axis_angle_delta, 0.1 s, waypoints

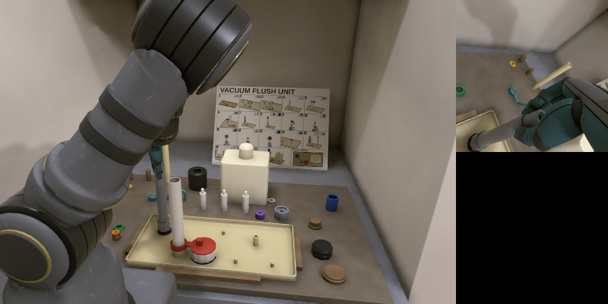R 435 13 193, 0 -1 -100, 90 43 -1, 15, tips 13 26 104, 18 53 105, 4 54 105. Base. Camera -222 -237 541, 91 12 -40, 13 -99 0

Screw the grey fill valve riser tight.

position: 0.1 0.2 0.0; rotation: 0.02 0.00 -1.00 59.0; gripper: 0.1; thumb: 0.1 1.1 -0.3; index: -0.1 -0.7 -0.2; middle: 0.0 -0.5 -0.2
base: 0.0 0.1 0.0
